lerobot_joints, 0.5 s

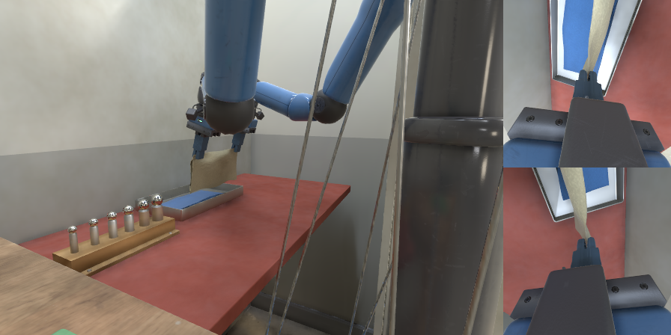R joints -5 24 85 5 -93 -107, 629 -150 972, 27 11 -96, 89 36 29, 3. L joints -25 18 94 -12 -100 -46, 548 47 970, 26 11 -96, -89 -37 -28, 2. Torso joints 770. Base. Camera -253 458 1082, 78 -60 -17, -61 -79 1
{"right_j1.pos": -4.8, "right_j2.pos": 23.7, "right_j3.pos": 85.4, "right_j4.pos": 5.1, "right_j5.pos": -93.0, "right_j6.pos": -106.5, "right_grip.pos": 3, "left_j1.pos": -25.2, "left_j2.pos": 17.6, "left_j3.pos": 94.4, "left_j4.pos": -12.3, "left_j5.pos": -100.4, "left_j6.pos": -45.7, "left_grip.pos": 3, "t1.pos": 770.4, "forward.pos": 0.0, "left.pos": 0.0, "turn_left.pos": 0.0}

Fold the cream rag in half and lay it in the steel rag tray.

{"right_j1.pos": -13.3, "right_j2.pos": 32.2, "right_j3.pos": 69.7, "right_j4.pos": 3.7, "right_j5.pos": -80.7, "right_j6.pos": -99.8, "right_grip.pos": 2, "left_j1.pos": -13.9, "left_j2.pos": 18.5, "left_j3.pos": 91.6, "left_j4.pos": -12.8, "left_j5.pos": -93.0, "left_j6.pos": -55.7, "left_grip.pos": 0, "t1.pos": 770.3, "forward.pos": 0.1, "left.pos": 0.0, "turn_left.pos": 0.0}
